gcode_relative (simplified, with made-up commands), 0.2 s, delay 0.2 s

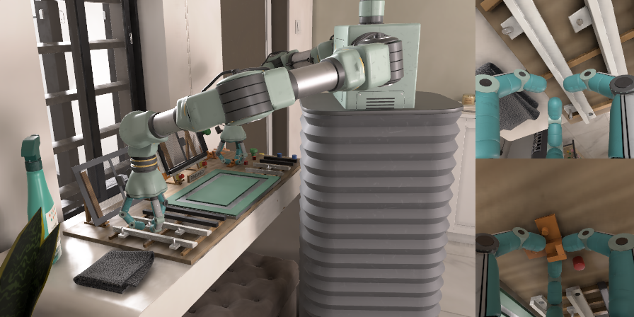R 436 -315 17, -1 0 -100, -97 -26 0, 22, tips 0 -20 132, 16 9 132, -16 9 132. L 578 318 51, 0 0 -100, -36 -93 0, 23, tips 0 20 133, 17 -10 132, -17 -10 132. Base. Camera 277 1267 504, 9 -96 -28, -100 -8 -3

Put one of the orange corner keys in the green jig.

T1 G91 G1 X-7.1 Y12.5 Z18.4 A0.0 B-0.4 C0.5 S7.4
T2 G91 G1 X0.0 Y0.0 Z0.0 A0.0 B0.0 C0.0 S23.4
